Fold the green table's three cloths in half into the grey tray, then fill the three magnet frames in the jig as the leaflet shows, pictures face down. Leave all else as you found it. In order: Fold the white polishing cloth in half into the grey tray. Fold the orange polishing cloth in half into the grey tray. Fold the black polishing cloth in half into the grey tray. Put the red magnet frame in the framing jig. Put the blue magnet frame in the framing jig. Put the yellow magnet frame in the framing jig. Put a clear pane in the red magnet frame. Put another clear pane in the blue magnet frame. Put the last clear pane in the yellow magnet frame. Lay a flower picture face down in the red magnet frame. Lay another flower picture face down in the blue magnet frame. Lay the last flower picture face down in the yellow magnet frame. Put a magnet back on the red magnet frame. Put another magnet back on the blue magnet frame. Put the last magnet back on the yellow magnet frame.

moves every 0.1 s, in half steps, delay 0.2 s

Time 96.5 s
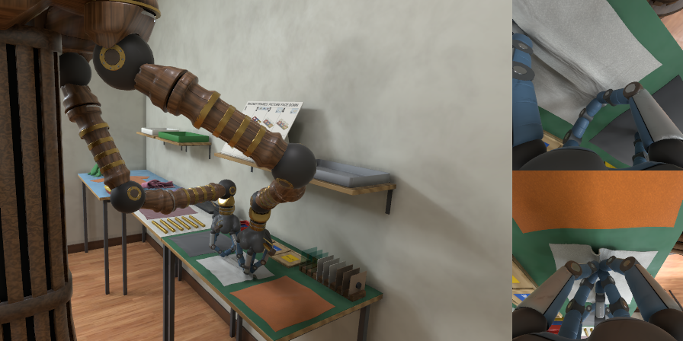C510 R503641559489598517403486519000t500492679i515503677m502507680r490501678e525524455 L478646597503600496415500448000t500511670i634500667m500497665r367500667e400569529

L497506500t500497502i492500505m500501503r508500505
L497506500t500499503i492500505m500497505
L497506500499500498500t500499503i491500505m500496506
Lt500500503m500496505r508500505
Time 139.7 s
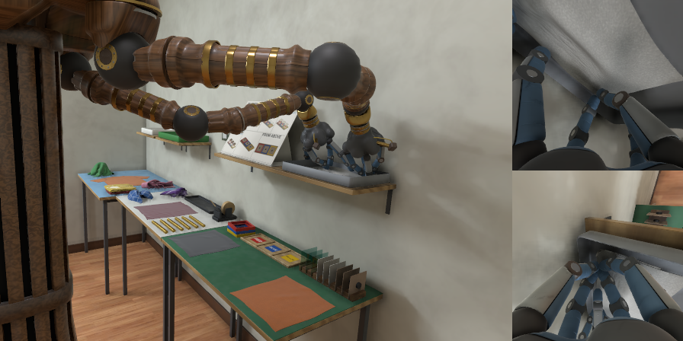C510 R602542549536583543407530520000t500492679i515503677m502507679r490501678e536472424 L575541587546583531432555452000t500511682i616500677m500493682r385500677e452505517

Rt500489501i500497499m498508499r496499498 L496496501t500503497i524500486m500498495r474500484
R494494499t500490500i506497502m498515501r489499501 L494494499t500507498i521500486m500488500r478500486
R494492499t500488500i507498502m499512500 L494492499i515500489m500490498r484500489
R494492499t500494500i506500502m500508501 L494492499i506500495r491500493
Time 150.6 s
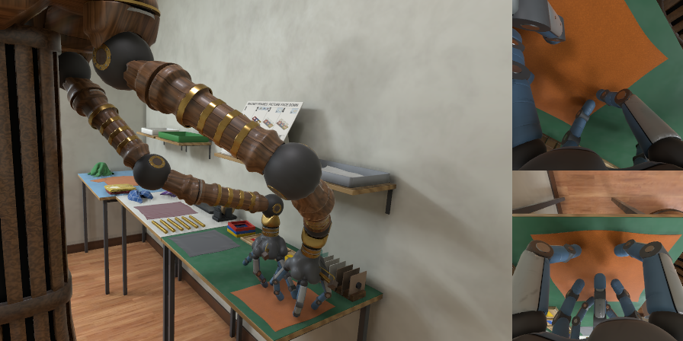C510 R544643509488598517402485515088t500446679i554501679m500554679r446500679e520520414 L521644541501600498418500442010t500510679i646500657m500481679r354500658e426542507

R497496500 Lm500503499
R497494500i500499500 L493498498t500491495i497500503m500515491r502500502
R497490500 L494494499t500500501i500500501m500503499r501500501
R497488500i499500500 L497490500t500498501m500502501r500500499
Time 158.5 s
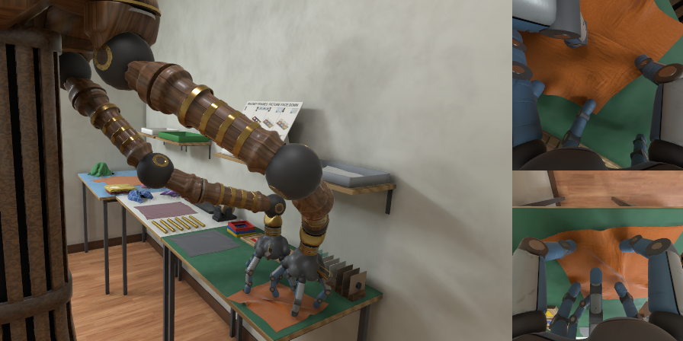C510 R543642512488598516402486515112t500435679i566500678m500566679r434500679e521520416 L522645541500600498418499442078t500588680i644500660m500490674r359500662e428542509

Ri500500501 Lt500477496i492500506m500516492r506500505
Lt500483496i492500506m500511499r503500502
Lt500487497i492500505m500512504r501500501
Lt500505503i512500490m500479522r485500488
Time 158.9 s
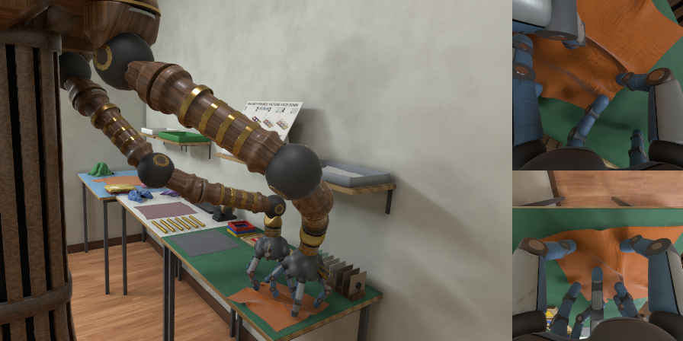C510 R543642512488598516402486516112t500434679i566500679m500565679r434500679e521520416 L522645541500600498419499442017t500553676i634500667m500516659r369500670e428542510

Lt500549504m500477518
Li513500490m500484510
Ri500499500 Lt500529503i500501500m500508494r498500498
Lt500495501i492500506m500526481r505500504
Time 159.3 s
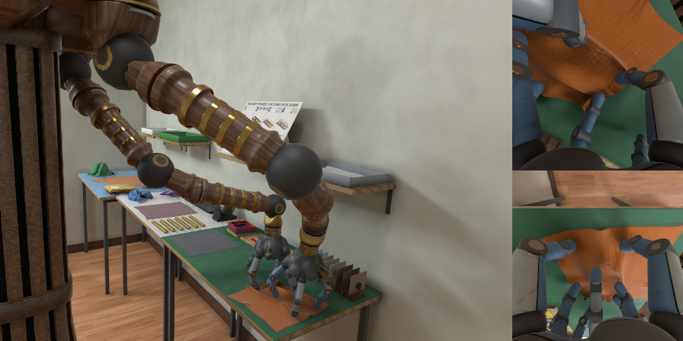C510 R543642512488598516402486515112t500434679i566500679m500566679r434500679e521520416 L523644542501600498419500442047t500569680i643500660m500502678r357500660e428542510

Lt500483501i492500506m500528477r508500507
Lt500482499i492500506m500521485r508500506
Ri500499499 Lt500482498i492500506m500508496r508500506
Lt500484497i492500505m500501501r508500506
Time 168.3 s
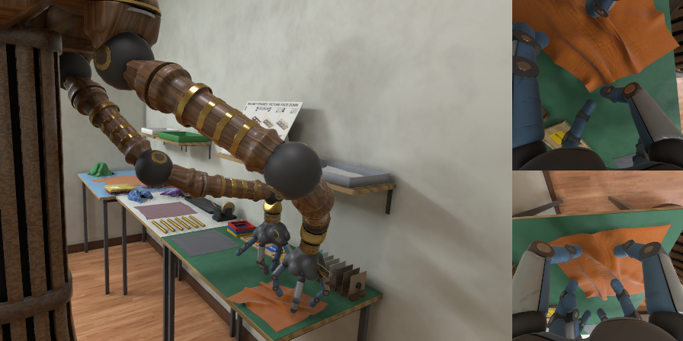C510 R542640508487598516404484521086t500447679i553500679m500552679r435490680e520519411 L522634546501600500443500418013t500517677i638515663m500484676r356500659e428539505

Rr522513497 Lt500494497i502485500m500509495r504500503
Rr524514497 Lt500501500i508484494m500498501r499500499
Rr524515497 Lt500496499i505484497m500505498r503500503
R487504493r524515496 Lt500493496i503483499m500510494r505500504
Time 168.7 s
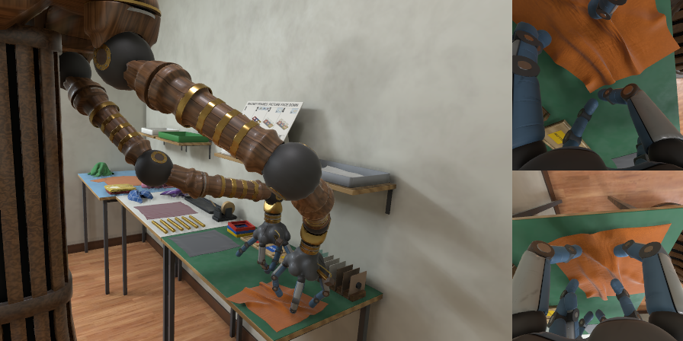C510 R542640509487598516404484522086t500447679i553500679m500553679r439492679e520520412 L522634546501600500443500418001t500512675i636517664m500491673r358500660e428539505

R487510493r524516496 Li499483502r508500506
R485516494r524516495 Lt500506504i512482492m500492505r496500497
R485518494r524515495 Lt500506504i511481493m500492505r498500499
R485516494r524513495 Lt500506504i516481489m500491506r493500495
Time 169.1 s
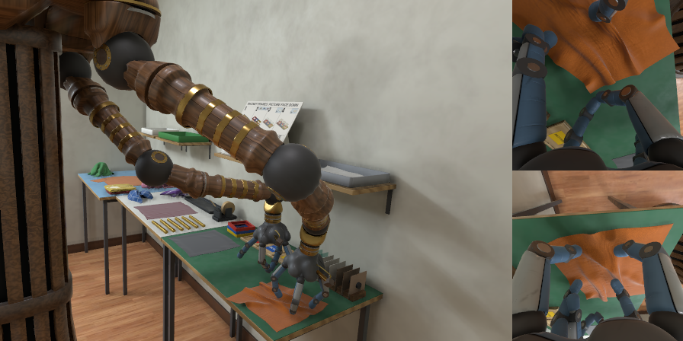C510 R542641509487598516404484521086t500447679i553500679m500553679r443499679e520520412 L522634546501600500442500418000t500509674i630519669m500494672r363500664e428539505

R484510492502494496500r524511495 Lt500504502i513483491m500494503r497500497
Li515481490m500496502
Rt500499500 Li516479488r498500498
Rr522509495 Li517476487
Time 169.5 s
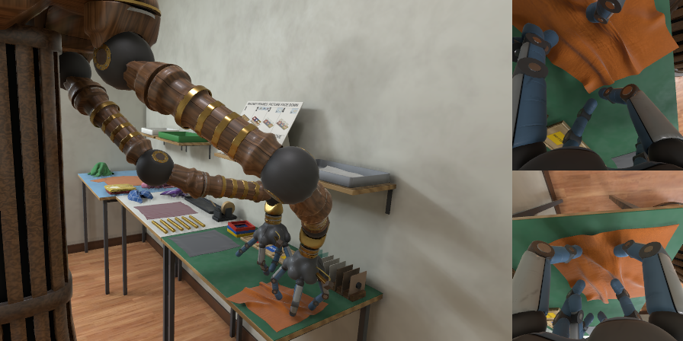C510 R542643509488598517404484522085t500448679i553500679m500553679r447503678e519522412 L522635546499600501442500418014t500517679i632520667m500484678r355500658e429539505

R484508492r522508495 Li517475488
Li518473486
Rt500498501r521508496 Li520473483
Rr521508496 Li520473482
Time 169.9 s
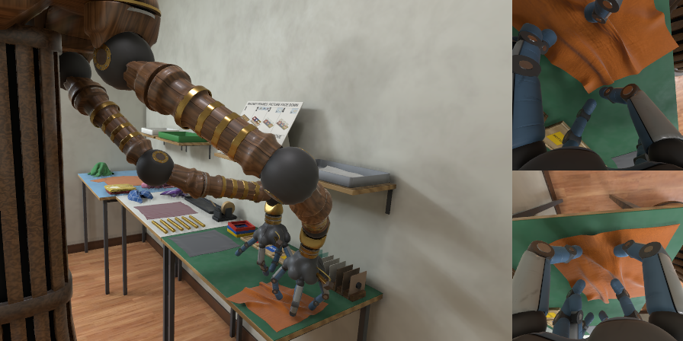C510 R542643509488598518404484522085t500448678i553500679m500553679r447501678e519522412 L521635546498600501442500419015t500518679i635517666m500483678r354500658e429539506

Li520473481
R483510491t500497501 Li520473480
Li520473479
Li520473478
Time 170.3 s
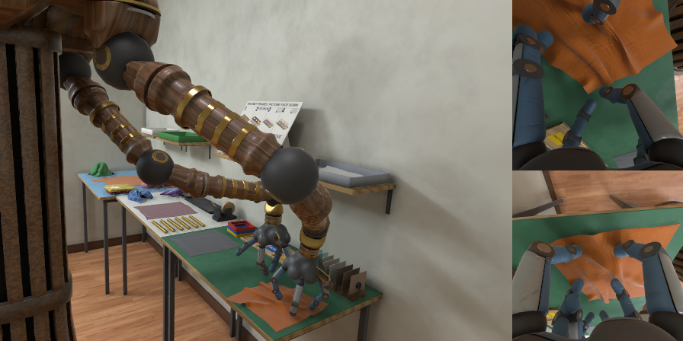C510 R542643510488598518404484522085t500448679i553500679m500553679r446499679e519522412 L521635546498600501441500419015t500518679i638512664m500483678r354500658e429539506

Rr522511495 Li521472477
Li521472476
R480510490t500496501r523512495 Li521471476
Rr522513495 Li521472475
Rt500505500i494500500m500495500r512505499 Li520472476
R481510489t500511500i489500500m500490500r513503500 Li519472477
R482512486t500512500i488500500m500489500r513504500 Li518473478
R483512485t500512500i488500500m500489500r515507499 Li513473482
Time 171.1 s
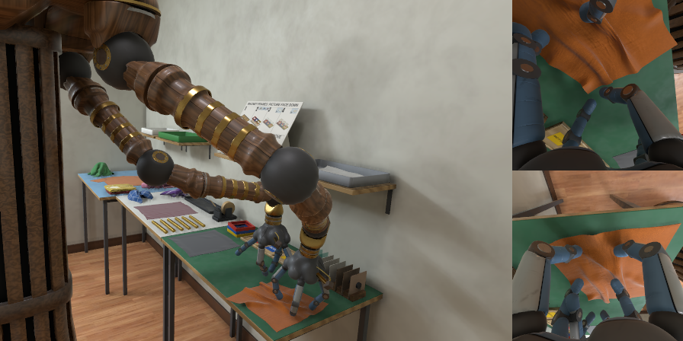C510 R543642510488598518404484523081t500450679i550500679m500550679r443495679e519522412 L521635546497600502440500420015t500518679i642508661m500483678r354500658e429539506

R483510485t500512500i488500500m500489500r517509499 Li512474483
R485510484t500512500i488500500m500488500r512510499 Li511474483
R484510482t500506500i494500500m500489500r503510499 Li512475483
R484510482t500504500i494500500m500495500r502510499 Li512476482
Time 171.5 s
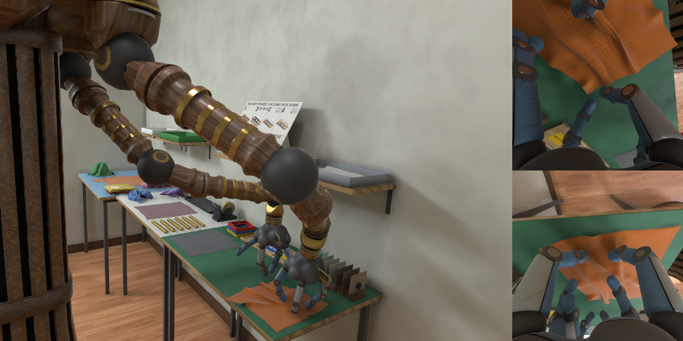C510 R543643509488598518404484522055t500464679i537500679m500539679r434490680e519522412 L521635546497600502440500420015t500518679i643502661m500483678r354500658e429539506

R485510484t500501499i498500499m500499499r503510499 Li512478482
R486510485t500510495i486500493m500489494r524510499 Li512481482
R486510485t500517491i475500486m500477487r543510497 Li512482482
R486510485t500521488i470500481m500470482r554510493 L509488515i512482482
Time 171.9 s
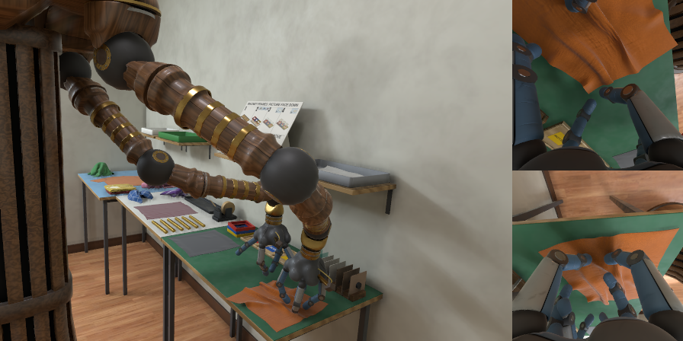C510 R543643508488598518404484522038t500472678i529500679m500529678r413490676e518522412 L521635546497600502441500419015t500518679i642494661m500483678r354500658e429539506

R487512483t500514492i480500488m500480488r549510494 Li512483483
R497498500500500500500t500485508i518500511m501517510r502510503 L497498500500500500500i511483484
Rr501509504 Li511484484
Rr500506503 Li511492485
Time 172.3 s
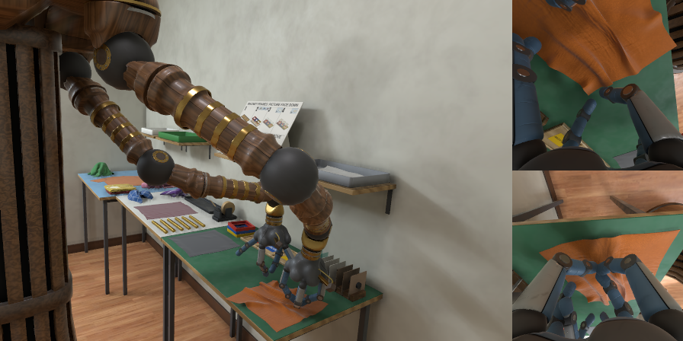C510 R544643508488598518404484522002t500488670i509500668m497509668r437492675e519522412 L521635545496600503438500422015t500518679i644495659m500483678r354500658e429539506

Rm500507504r512505501 Li510500486
Rr512505501 Li514501483
Rr512505500 Li510501486
Rr512505500 Li510500486
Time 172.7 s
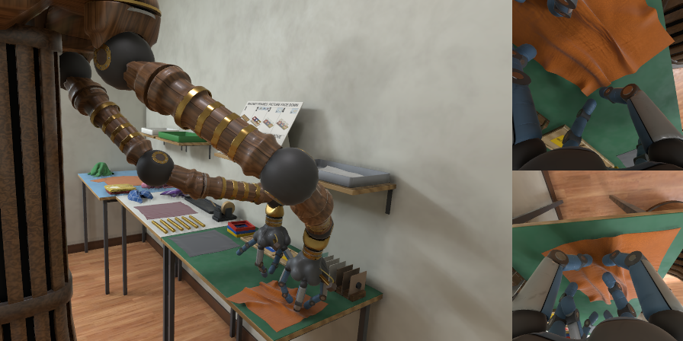C510 R544643508487598518404483523036t500472679i527500679m500528679r432495678e518522412 L520636545496600503436499423015t500518679i649487654m500483678r354500658e429539506

Rr512505500 Li509500487
Rr512505500 Li509500487
Rr512505500 Li509500487
Rr512505500 Li509499487
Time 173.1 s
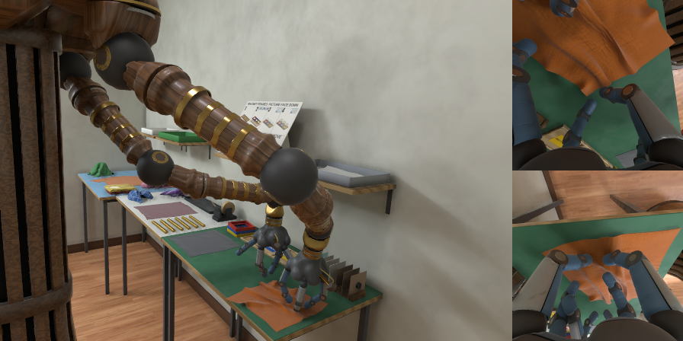C510 R544643508488597519404483523036t500472679i527500679m500528679r437495679e518522412 L521636545495600503437499422015t500518679i650492653m500483678r354500658e429539506

Rr512505500 Li509497487
Rr512505500 Li509497487
Rr513505500 Li509498487
Rr513505500 Li509498487
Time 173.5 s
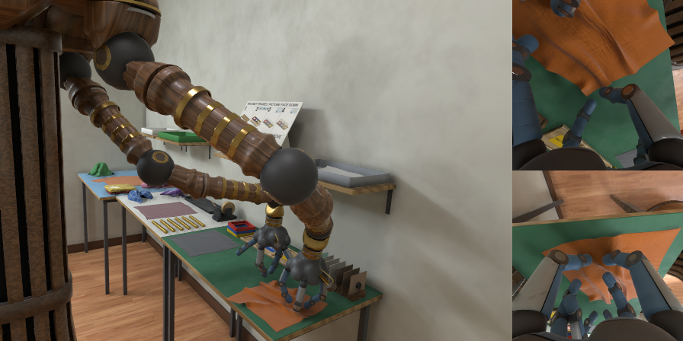C510 R544643509488597519404483523036t500472679i527500679m500528679r442495679e518522412 L521636545495600503437499422015t500518679i650496653m500483678r354500658e429539506

Rr514504499 Li509498487
Rr514504499 Li509497487
Rr515504499 Li509497487
Rr515504499 Li509496487
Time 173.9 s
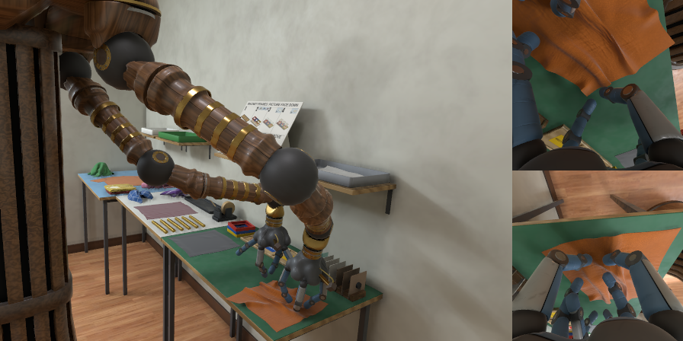C510 R544643509488597519404484523036t500472679i527500679m500528679r449496680e518522412 L521636545495600503437499422015t500518679i651500653m500483678r354500658e429539506

Rr515504499 Li509495487
Rr516504499 Li509494487
Rr516504498 L502490509495492494500i509493487
Rr517504498 L500488513495496494500i508492487
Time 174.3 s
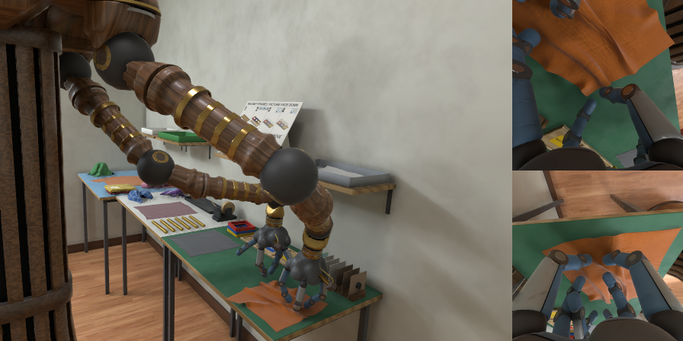C510 R544643509488597519404484523036t500472679i527500679m500528679r454496681e518522412 L520636544495600503437499423015t500518679i651503653m500483678r354500658e429539506

Rt500507497i491500496m500490495r515503494 L498484520495498491500i508492487
Rt500514493i481500490m500480489r524502489 L492480526494502489500i508492488
Rt500499501i502500501m500502501r509501499 L488480530494504492500i507492489
Rt500493503m500509504r505500502 L485482532494504492500i505493491
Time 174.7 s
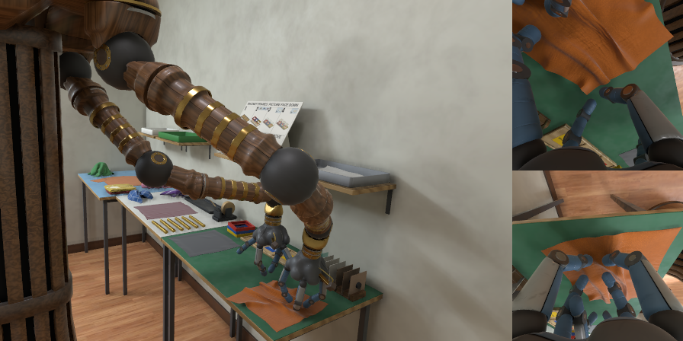C510 R544643509488598518404484522020t500479676i519500675m500519675r465500677e519522412 L520634547497600503431500427015t500518679i654501649m500483678r354500658e427541505

Rt500494503i508500504m500508504r497500501 L482484532495502494500i504494493
Rt500497501i505500502m500505502r507500500 L479486529495502494500i503495494
Rr508501500 L480488526496502495500i503497494
Rr506500501 L477490523496504498500i496503503e497502500
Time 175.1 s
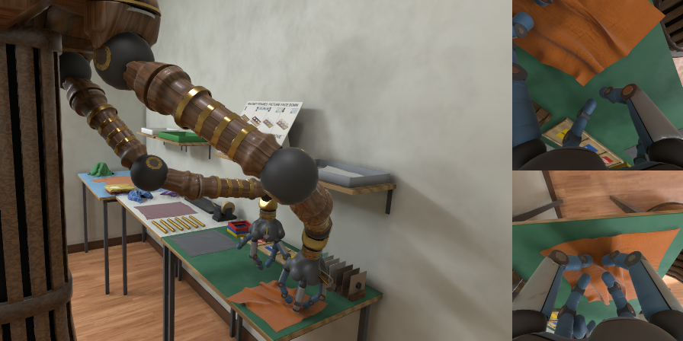C510 R543643508487598518404484522032t500474678i525500678m500525678r467500678e518522412 L516631552501600501426501433015t500518679i655494648m500483678r354500658e424544504

Rr502500500 L476490521499506498500i493506508
L476490521500506500500i493506507
L479494519500506500500
L484494515500504500500
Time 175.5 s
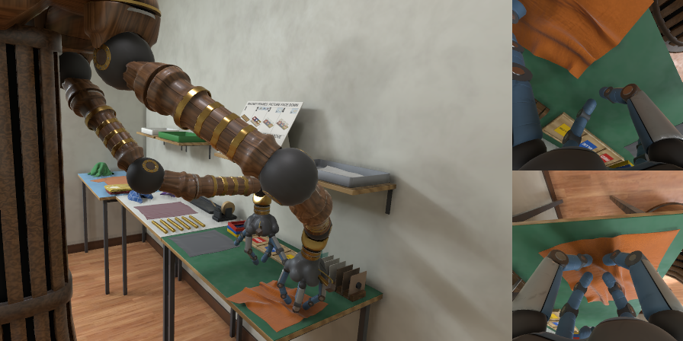C510 R543643508488598518404484522035t500473679i527500679m500527679r473500679e518522412 L512630557502600499423501436015t500518679i647499656m500483678r354500658e422546504

L489496509500502500500
hold
hold
hold
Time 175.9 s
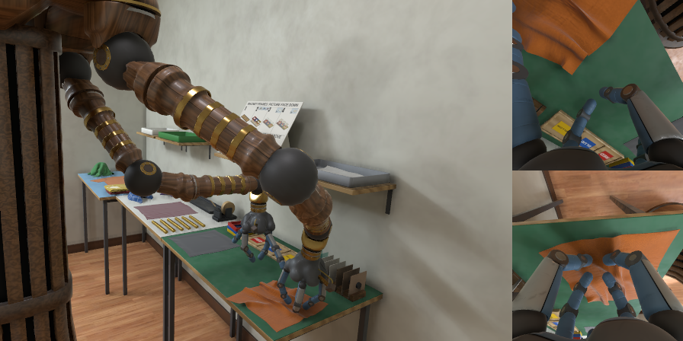C510 R543643508488598518404484522035t500473679i527500679m500527679r473500679e518522412 L510629559502600499422501438015t500518679i646500657m500483678r354500658e421547504

hold
R498492501
R497486500
R497482500
R497484500
R498490501
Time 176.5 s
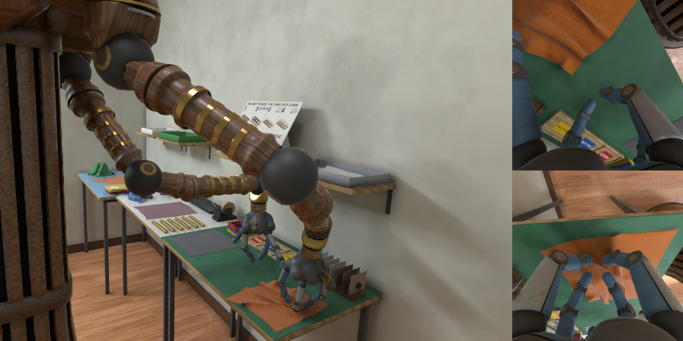C510 R543642508488598518404484522035t500473679i527500679m500527679r473500679e519521411 L510629559502600499422501438015t500518679i646500657m500483678r354500658e421547504

hold
hold
hold
hold
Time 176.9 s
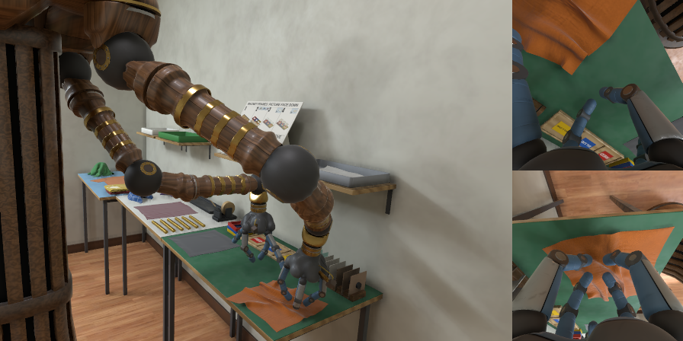C510 R544640508488598518404484522035t500473679i527500679m500527679r473500679e519521411 L510629559502600499422501438015t500518679i646500657m500483678r354500658e421547504

R494496499t500497500i503500500m500503500r497500500
Rt500491500i509500500m500509500r492500500
R493496498t500486500i514500500m500514500r486500500
R490494497500498497500t500484500i517500500m500517500r483500500
R490494497t500486500i515500500m500515500r485500500
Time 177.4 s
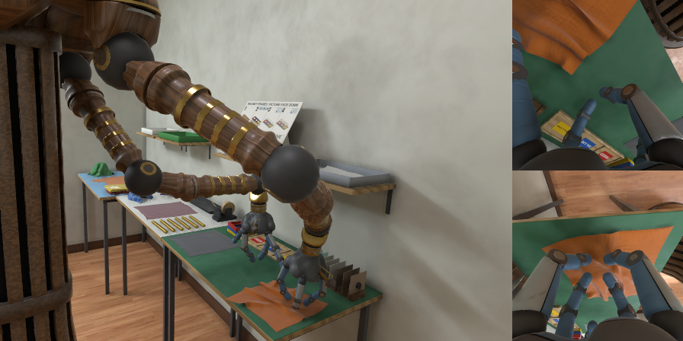C510 R543640508488598518404484522046t500467679i532500679m500532679r468500679e519520410 L510629559502600499422501438015t500518679i646500657m500483678r354500658e421547504

R489496499r490500500
R492500499
R494502499499500498500
R496504498
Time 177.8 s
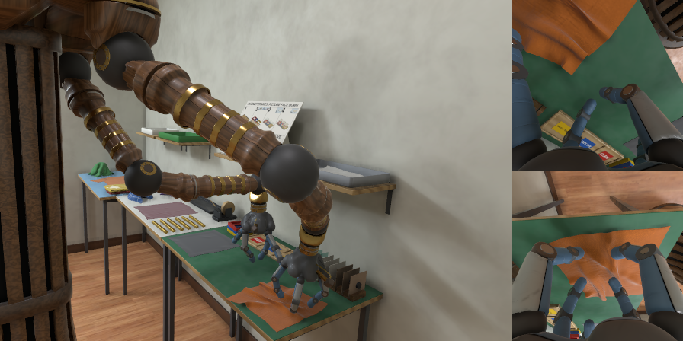C510 R541640507489598518403485521078t500451679i548500679m500549679r452500679e518520409 L510629559502600499422501438015t500518679i646500657m500483678r354500658e421547504

hold
R497500500
hold
hold
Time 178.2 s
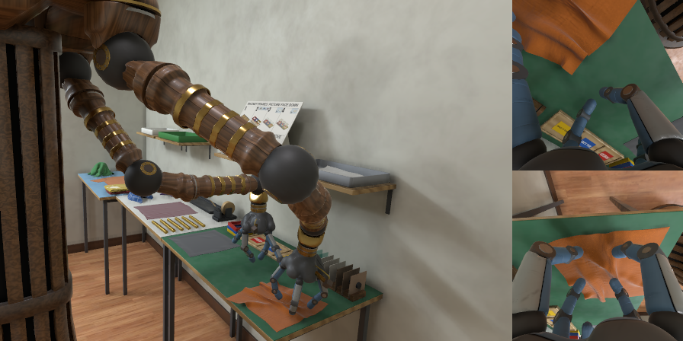C510 R541641507489598518403486521080t500450679i549500679m500550679r450500679e518521409 L510629559502600499422501438015t500518679i646500657m500483678r354500658e421547504

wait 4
R496500501
R496506501
R497508502
R497510502
R495508504
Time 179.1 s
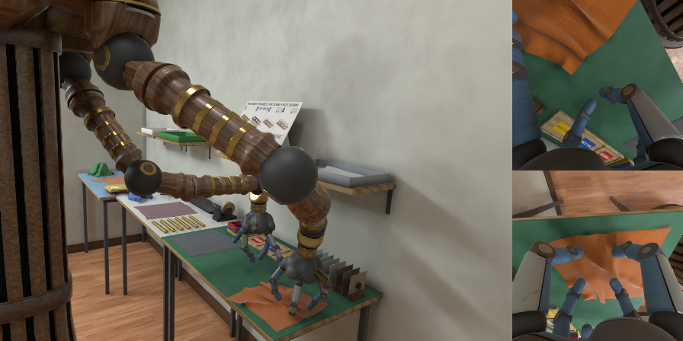C510 R541642507489598518403486521080t500450679i549500679m500550679r450500679e518522410 L510629559502600499422501438015t500518679i646500657m500483678r354500658e421547504

R494506502
hold
hold
Ri501500501
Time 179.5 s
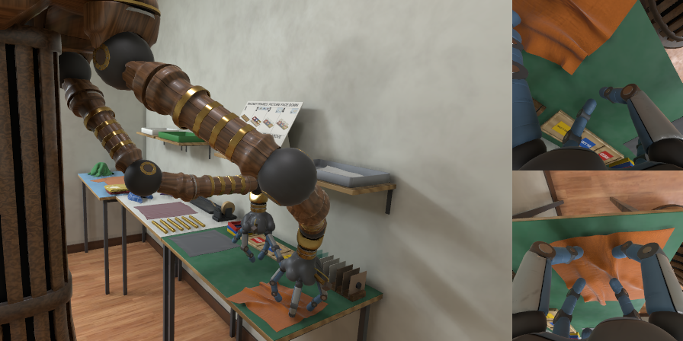C510 R541643508490598517403486521080t500450678i549500678m500550679r450500679e518522410 L510629559502600499422501438015t500518679i646500657m500483678r354500658e421547504

hold
Rt500499501
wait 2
R496506501
hold
Ri502500501
R494504502
hold
Rt500498501
hold
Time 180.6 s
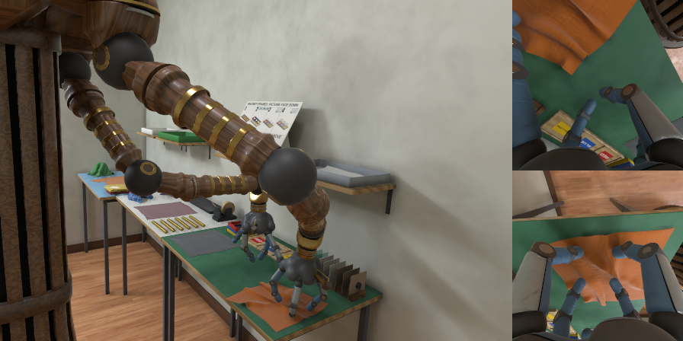C510 R541643508490598517403487521079t500451679i549500679m500550679r450500679e518522411 L510629559502600499422501438015t500518679i646500657m500483678r354500658e421547504

hold
R496504501t500505500i496500500m500495500r505500500
R496506498
R496506498t500505500i495500500r505500500
R495504496t500505500i495499500m500495500r505500500
R495506496t500505500i495499500r505500500
R495506496t500506500i495499500m500495500r505500500
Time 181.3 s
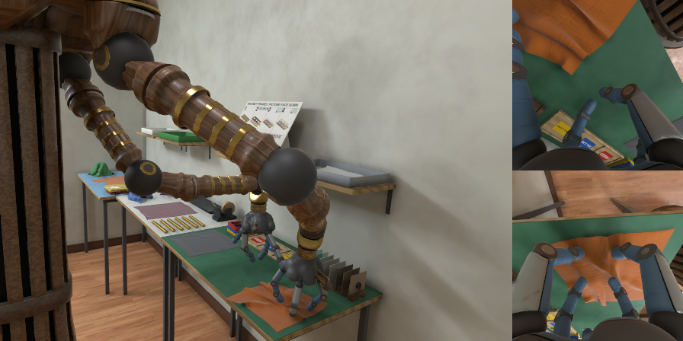C510 R542643507491598517403487521072t500454679i546501679m500545679r455500679e518522410 L510629559502600499422501438015t500518679i646500657m500483678r354500658e421547504

R494506495t500506500i495499500m500495500r505500500
R494506495t500506500i495500500m500495500r505500500
R494506495t500506500i495500500m500495500r505500500
R495506494t500506500i495500500m500495500r505500500
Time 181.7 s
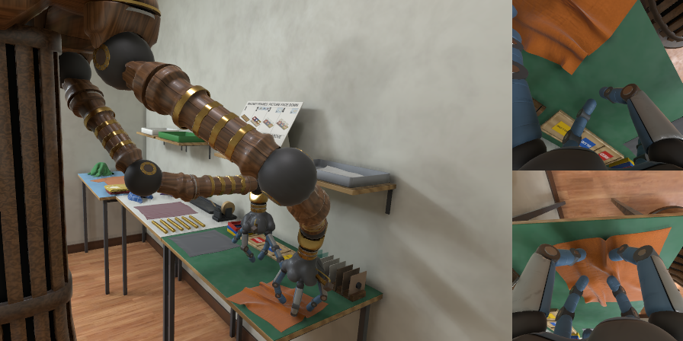C510 R542643507491598518403487521061t500459679i540500679m500539679r461500679e517522409 L510629559502600499422501438015t500518679i646500657m500483678r354500658e421547504

Rt500506499i495500500m500495500r505500500
R494506495t500506500i495500500m500495500r505500500
R495506494t500506500i495500500m500495500r506500500
R495506494t500505500i495499500m500495500r506500500
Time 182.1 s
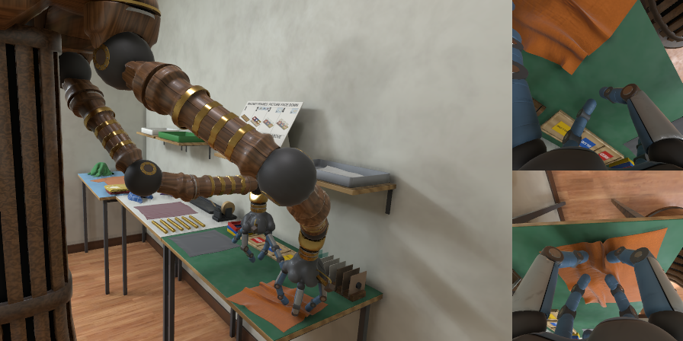C510 R543643506491598518403487521050t500464679i534500679m500533679r467500679e517522409 L510629559502600499422501438015t500518679i646500657m500483678r354500658e421547504

R495506494t500506500i495499500m500495500r506500500
R495506494t500506500i495499500m500495500r506500500
R495506494500500503500t500505500i495500500m500495500r506500500
R494508495t500506500i495500500m500495500r506500500
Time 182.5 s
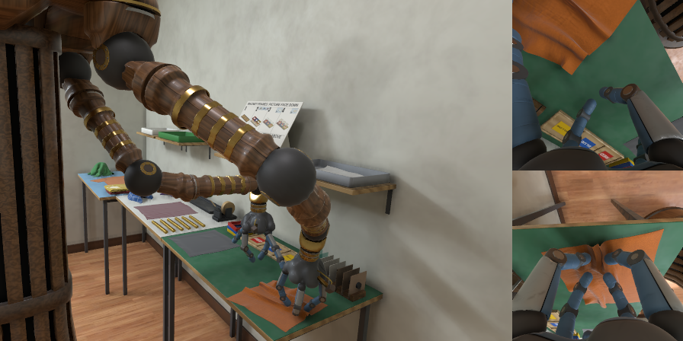C510 R543643505491598518403487521039t500470679i530500679m500529679r473500679e517522409 L510629559502600499422501438015t500518679i646500657m500483678r354500658e421547504

R494506495t500506500i494500500m500495500r506500500
R495506494t500505500i494499500m500494500r506500500
R496506495t500506500i494499500m500494500r507500500
R496506495t500505500i494499500m500494500r507500499
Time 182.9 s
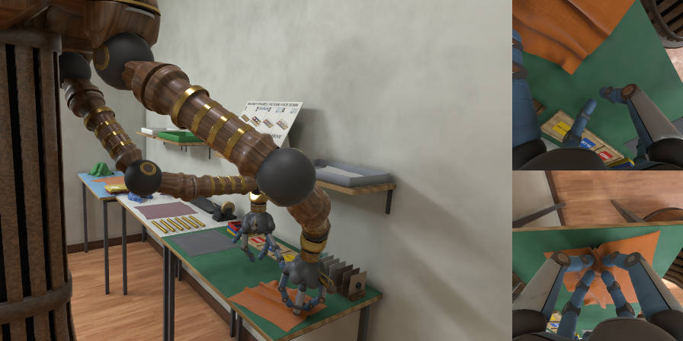C510 R544644504490598518403487520025t500477679i523501679m500522679r481500680e517522408 L510629559502600499422501438015t500518679i646500657m500483678r354500658e421547504

R498506497t500505500i494499500m500494500r507500499
R496506495t500506499i494499499m500494499r507500499
R496506495t500505500i494498499m500493499r506500500
R498506497t500505500i494498500m500493499r507500501
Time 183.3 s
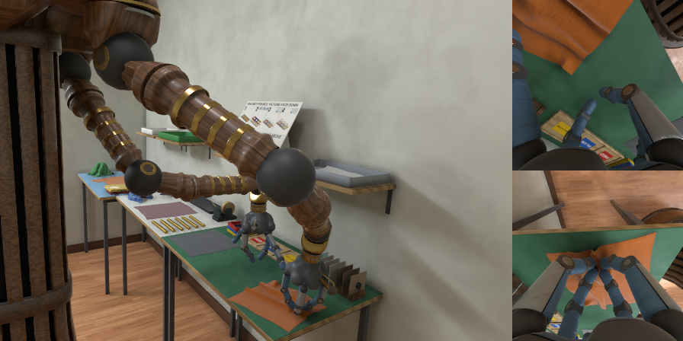C510 R544644503490598517403486521013t500484679i517502680m500516680r488500679e517522408 L510629559502600499422501438015t500518679i646500657m500483678r354500658e421547504

Rt500500499i494498500m500492499r508500501
R496506498t500502499i496497498m500494497r509501498
Rt500512494i483497490m500480489r520501489
R497506500t500522488i472497481m499469479r532501478
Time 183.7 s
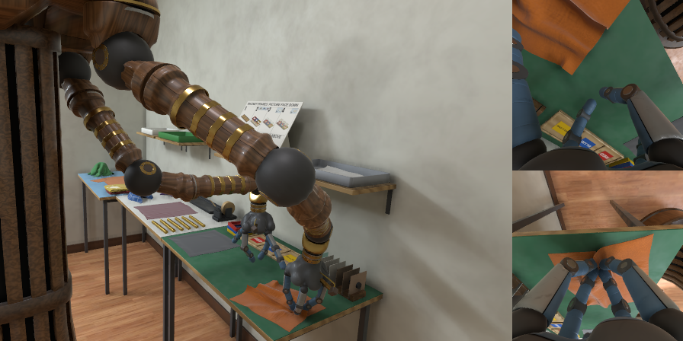C510 R544644503489598517403486521010t500486680i515503681m500515682r490499683e517522407 L510629559502600499422501438015t500518679i646500657m500483678r354500658e421547504

Rt500527482i464497473m499461470r540501469
Rt500526483
hold
Ri465497474m499462471r539501470
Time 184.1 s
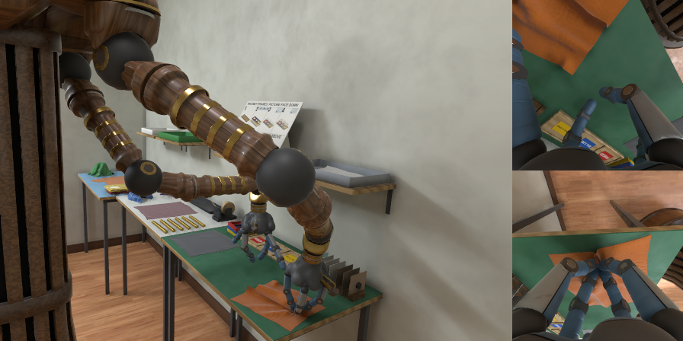C510 R544644503489598518403486521006t500487679i513503679m501513681r493499682e517522407 L510629559502600499422501438015t500518679i646500657m500483678r354500658e421547504

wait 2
R494502499 L497498500500504500500
R494500499 L499498498499508498500
R497500500 L499498498498510497500
R497498500 L500498497498514497500
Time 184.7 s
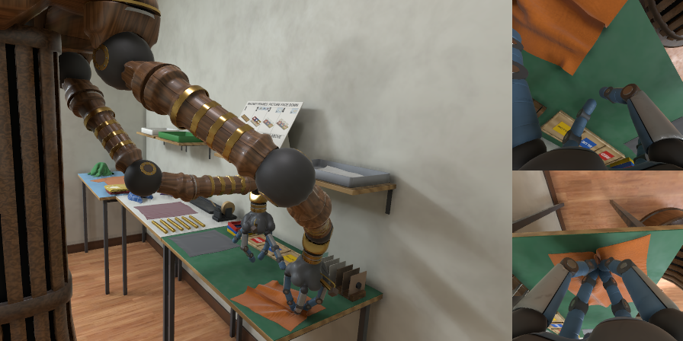C510 R544644502489598518403486521006t500488679i513503679m501513681r493499682e516522407 L510629559502600499421501439015t500518679i646500657m500483678r354500658e421547504

R496494501 L499500496499520496500
R497492500 L501500494498524494500
R497492500t500520488i472497481m499468479r532501478 L502498493496524495500
R497490500t500514492i480497487m499477485r523501485 L502498493496524495500
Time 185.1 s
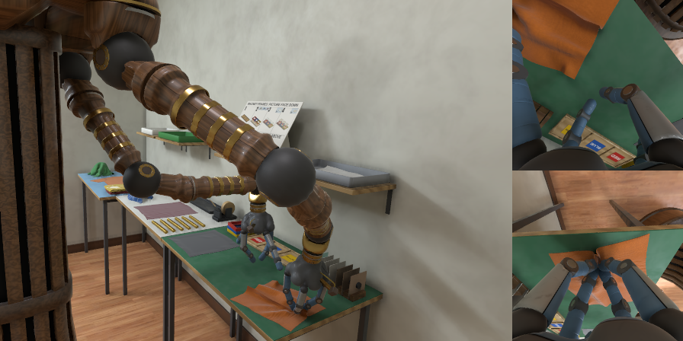C510 R544643502489598518403486521006t500488679i513503679m501513681r493499682e517521407 L511629558505600497412503452015t500518679i646500657m500483678r354500658e419549505

R498490501t500512493i483497489m499479487r520501487 L502500496498524494500e501500504
R498492501 L500500497498524494500
R497492500 L501498494496524495500
R497490500t500513493i483497490 L501498494496522495500
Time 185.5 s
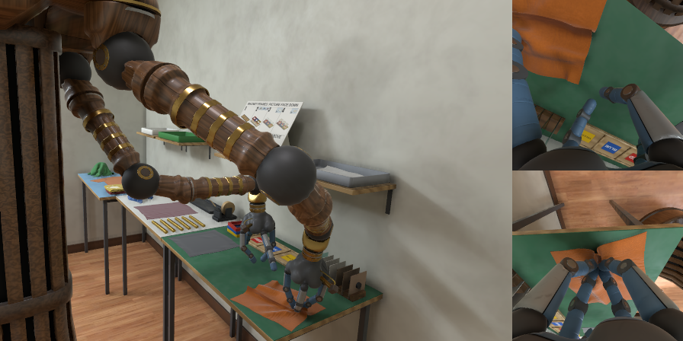C510 R544642503489598518403486521007t500487679i513503679m501513681r492499682e517521407 L512629557508600494405505469015t500518679i646500657m500483678r354500658e418550506

R498490501m499479488 L502498493498522494500
R498490501 L502500493498524494500
R497490500 L501500494496524495500
R497492500 L501500494496524495500
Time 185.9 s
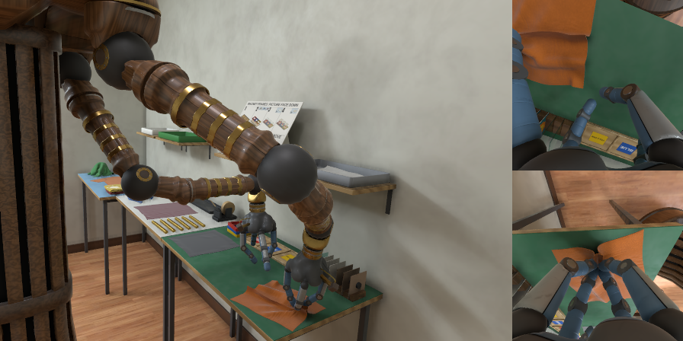C510 R544640503489598517403486521007t500487679i513503679m501513681r492499682e517520406 L513629555510599490401509487015t500518679i646500657m500483678r354500658e417551507

R497492500 L501498494496524495500
R498492501 L502498496496524495500
R498492501 L502498496498520494500
R497492500 L500500497498516494500
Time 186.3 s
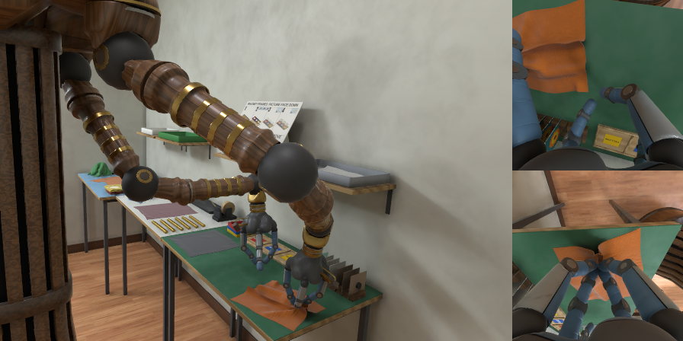C510 R544639502489598517403486521007t500487679i513503679m501513681r492499682e517519406 L513629554511598486401511503015t500518679i646500657m500483678r354500658e417552509

L499498496498512497500
R497496500 L499498498499508498500
L499498498499504498500e510492500
hold
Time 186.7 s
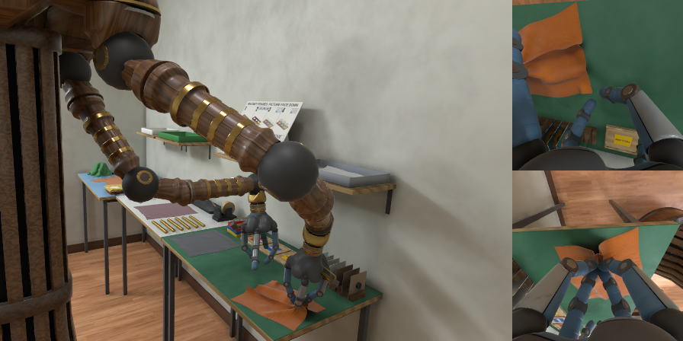C510 R544638502489598518403486521007t500487679i513503679m501513681r492499682e517519405 L514629553512598483402514515015t500518679i646500657m500483678r354500658e416553511

L497498500
hold
Lm500499500
Lt500513505i495500505m500486505r505500504
Lt500540510i484500513m500456510r516500512
Lt500563507i472500518m500435507r528500518
